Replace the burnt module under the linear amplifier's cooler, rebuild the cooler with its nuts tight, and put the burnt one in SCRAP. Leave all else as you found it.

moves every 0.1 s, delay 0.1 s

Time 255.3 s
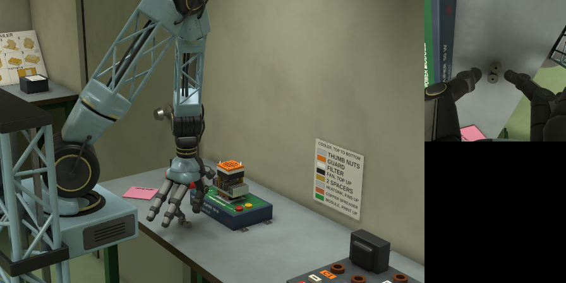C518 R482710717500600500432500427040t500465676i530623658m500528678r470624658e482538661

R498514500t500502500i500501500m500497499
R499516500i500501500m500497500
R500513500t500504500m500494500
R500508500t500508500m500492500
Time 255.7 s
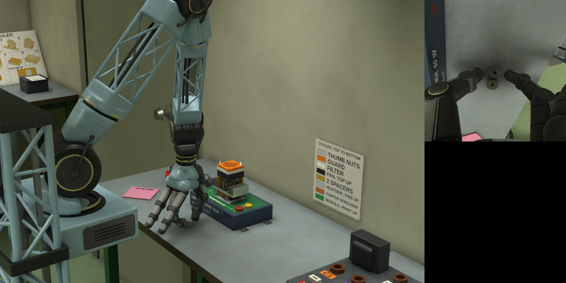C518 R482715717500600500429500429036t500467676i530625656m500526678r470623659e484541666

Rt500510500m500495500
Rt500511500m500495500
R500501500t500503499m500495498
Rt500507497i500499501m500484494r500498501
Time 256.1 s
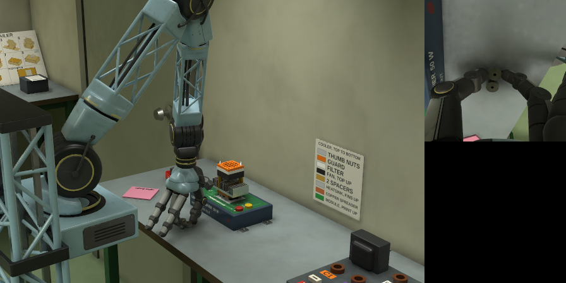C518 R482717717500600500429500429021t500476676i530623659m500521678r470623659e484542668

Rt500512494i500495504m500475489r500495504
Rt500515494i500491507m500475489r500492506
Ri500492507r500494505
Ri500492506m500476490r500496503
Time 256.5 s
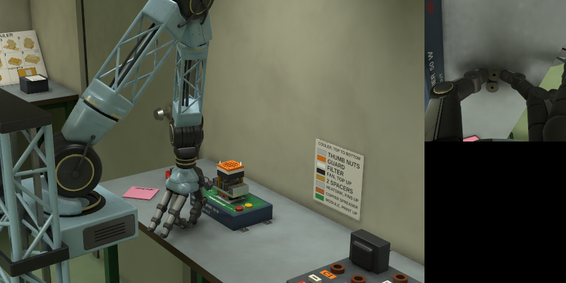C518 R482717717500600500429500429018t500476675i530615665m500518677r470611668e484542668

Ri500492505r500498501
Ri500495503
R500499500r500498501
R500494500r500495503
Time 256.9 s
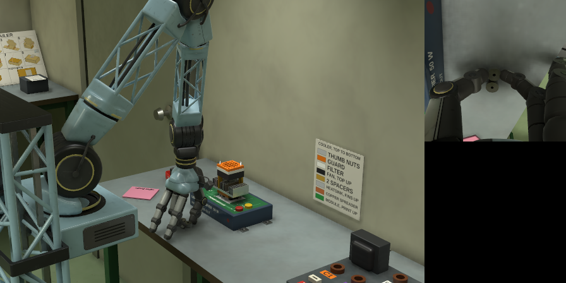C518 R482717717500600500429500429018t500476675i530603673m500517677r470608670e484542668

R500487500
R500480499i500505497r500495503
R500473499
R500463500
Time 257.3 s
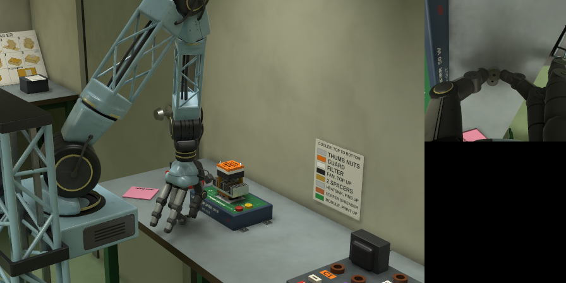C518 R482710717500600500429500429018t500476675i530604673m500517677r470603673e482539663

R501454500
R505449502e468477467
R510450506500498500500
R519456514500496500500
